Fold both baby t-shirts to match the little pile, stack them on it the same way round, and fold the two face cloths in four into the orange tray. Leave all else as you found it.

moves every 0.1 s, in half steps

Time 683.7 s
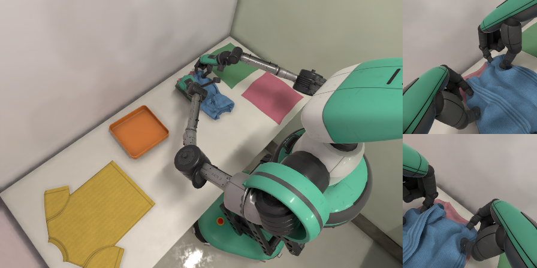C562 R517731456475597493416482551007t516533623i516566624m507543569r490540561l479540556e626683412 L506731434510596526550518415010t516471623i516435625m506457571r490459564l479461557e506677316

R504492499t499499501i499502501r500501498l500501498 L501490496t500499500i500502500m500500497r500500497l501499498
R510482498499500499500m499500500r500501500l500501500 L501482490t499507501i499494501m500500502r500500502l500500502
R517472494t500492501i500502501m499500502r500500502l500500502 L503472483499502499500r500500502l500500502
R524464490497498500500t500491500i500503500 L504466479499504496500m500500502
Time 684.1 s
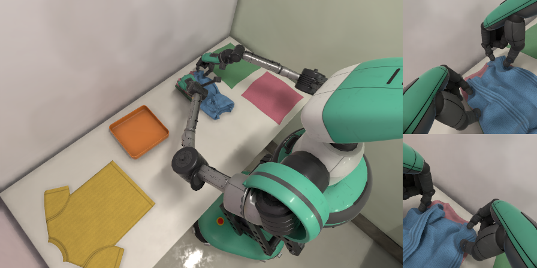C562 R519727455476597493416483551012t515529624i515569626m506543569r490541562l478540556e628682413 L506727432511596525549517415017t515476624i515430625m506457573r490459565l479461558e504676314

R531462483496496499500m500500502r500500502 L509460473499506496500m500499502r500500502l500500502
R536460480493496499500t500496500m500500502r500500502l500500502 L514462469499506496500
R539470474493498499500m500500502r500500502 L516470469497504494500
R541480472494498497500m500500502r500500502l500500502 L518482467496504493500m500500501
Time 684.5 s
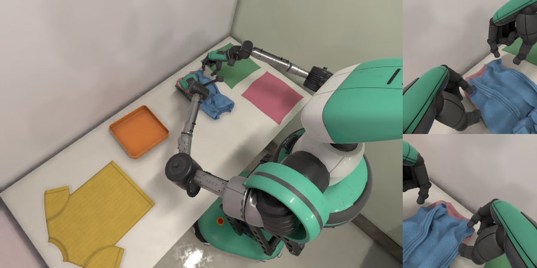C562 R527720451477597489415485550020t515523624i515571625m506543571r490541564l478540558e637680415 L509720426515596524547515413019t515477624i515429625m506456574r490460566l479461560e500675309

R539492471496498496500m500500502r500500502 L521492467494504494500
R539496471494500494500m500500502 L521498467494502497500
R539500471494500494500m500500502l501499501 L522500469493500499500
R541502470496500493500 L523502467491500497500e491498486
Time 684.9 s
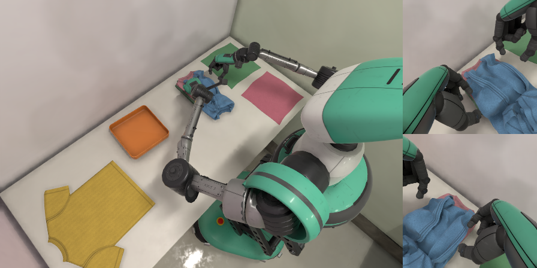C562 R535719445480597486414490550020t515523624i515571625m506543573r490541566l479539559e646679414 L514720419517596520546510412019t515477624i515429625m506457574r490459566l479461560e498676304

R540504467496498493500m500501501 L528504466493500496500e491498486
R540506467496498493500 L526506464491500497500
R542508465496500493500 L529508464491500497500
R542510465496500493500e541476498 L529510464493500499500
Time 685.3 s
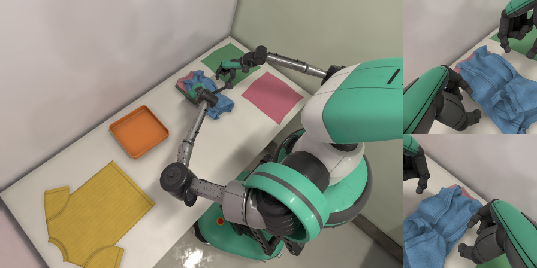C562 R544721439485597484414495551020t515523624i515571625m506544574r490541566l479539560e654676413 L520721412519597515547505412019t515477624i515429625m506457574r490459566l479461560e496676301

R539512465496500493500 L529514467494500497500
R536514468496500496500 L529514470494500497500
R529514473496500496500 L524514476494500497500
R522512480 L517510480
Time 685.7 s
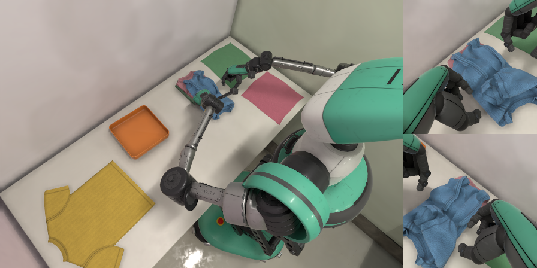C562 R551724433488598481414499551020t515523624i515571625m506544574r490541566l479539560e661672413 L525724406521597512547501412019t515477624i515429625m506457574r490459566l479461560e496678298

R511506488 L508506489
hold
hold
L501500501
R501500499t500501500 L503500500
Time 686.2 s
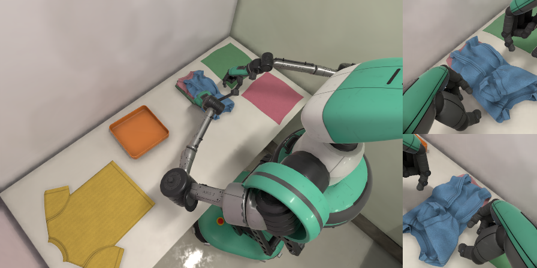C562 R552724432489597481414500551020t515523624i515571625m506544574r490541566l479539560e662671412 L526725405521597512547501412019t515477624i515429625m506457574r490459566l479461560e497679297

R504504496t500505499i500495499m500500499r500500499l500500499 L504504499t500496499i500505499m500500499r500500499l500500499
R508510491500502500500t500501500i500498500m500500501r500499500l500501500 L510510496500498500500t500499500i500501500m500499500r500501500l501500500
R511516486501504501500t500504499i500496499m500500499l500500499 L514516494501496501500t500496500i500504500m500500499r500500499l500500499
R512520484503504503500t500498500i500501500m500500501r500500501l500500501 L518520493503494503500t500501501i500499501m500500501r500500501l500500501
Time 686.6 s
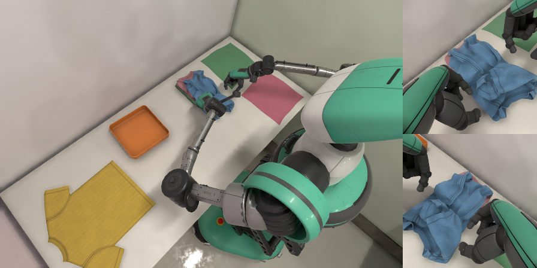C562 R554727430488598482415499552015t515526624i515568625m506544574r490540566l479539559e664671412 L528727404520597512548501412016t515475624i515432625m506456574r490460566l479461559e497680297

R514524483503506503500 L520524494504492501500i500499500
R514528483501506504500 L521528493504492501500
R511532483501506504500 L518530493504492501500l501500500
R510532484503506503500 L517530494501492501500r500500499
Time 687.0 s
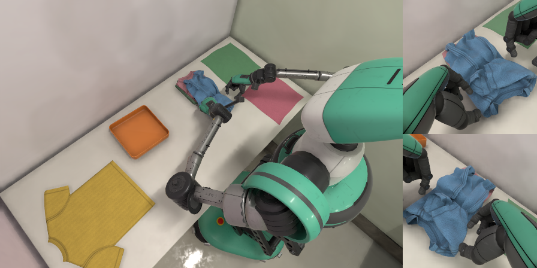C562 R557733427484597484417496556018t515524624i515570625m506544574r490540566l479539560e667671409 L532733403518597516553504415018t515476625i515430625m506457575r490460567l479461560e500684296

R508530486501506501500 L514530497501494501500e511512503
R505528489 L513528498501496501500
R503524491500504500500 L508522497500496500500
R500518494 L506518497500496500500
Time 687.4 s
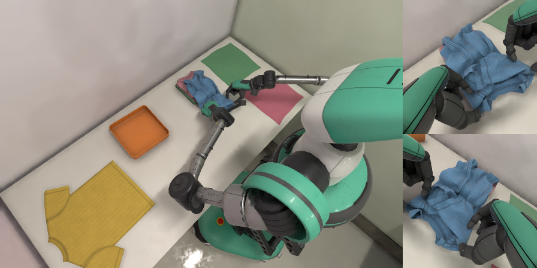C562 R557738425483597484419495558018t515524624i515570625m506544574r490540566l479539560e668673407 L534738403517597517556504417018t515476625i515430625m506456575r490460566l479461560e503687297

R500510497 L503510500
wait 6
L500498500
hold
hold
